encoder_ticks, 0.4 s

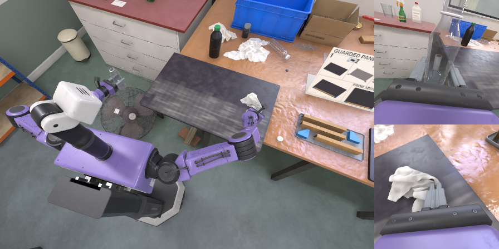R joints 125 60 7 80 12 20 117, 604 -631 856, 71 -38 -59, -47 -88 -1, 3. L joints 86 85 68 124 -49 30 114, 567 285 963, 94 -31 -14, -31 -95 0, 50. Torso joints 719. Base. Camera -50 -372 1823, 42 15 -90, 27 -96 -4
3470,2731,2127,2953,2180,2273,3384,3,3031,3013,2819,3456,1486,2395,3350,50,719,0,0,2048

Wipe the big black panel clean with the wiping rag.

3507,2787,2081,2927,2199,2267,3361,0,3033,3014,2820,3461,1494,2398,3339,44,718,0,0,2048
